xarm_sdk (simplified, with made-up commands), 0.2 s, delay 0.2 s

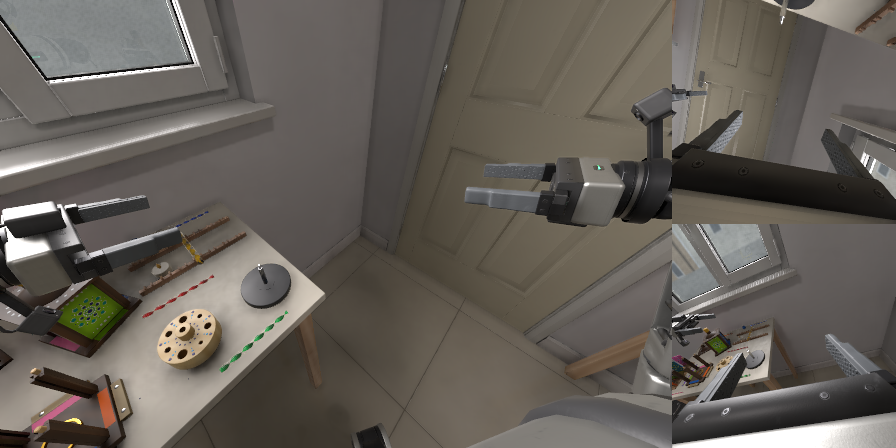R 342 -308 293, 76 58 -29, 57 -81 -12, 110. L 421 174 259, 56 -79 -25, 81 59 -2, 110. Base. Camera 121 -21 473, 71 -18 -68, -25 -97 0
right.set_servo_cartesian([341.8, -307.6, 293.0, -156.6, -71.8, 12.9])
right.set_gripper_position(850)
left.set_servo_cartesian([421.0, 173.7, 258.7, -174.7, 75.6, 131.0])
left.set_gripper_position(850)
base.move(0.0, 0.0, 0.0)

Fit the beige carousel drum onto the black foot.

right.set_servo_cartesian([341.2, -307.6, 293.3, -156.6, -71.8, 13.0])
left.set_servo_cartesian([420.5, 173.7, 259.0, -174.9, 75.6, 130.8])
base.move(72.0, 0.0, -0.1)
